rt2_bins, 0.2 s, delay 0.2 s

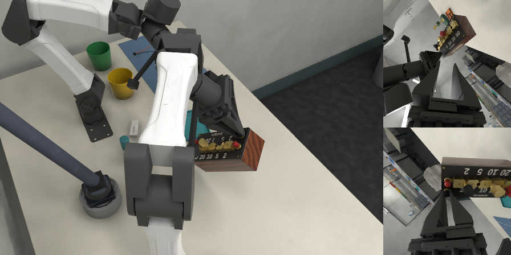R 309 -120 244, 65 -24 -72, -57 47 -68, 11. L 259 46 234, 19 -94 -29, 73 33 -60, 30. Camera 14 -514 831, 28 59 -76, 90 -44 -1

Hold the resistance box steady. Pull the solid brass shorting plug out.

0 123 121 114 137 145 111 250 128 122 122 137 116 112 151
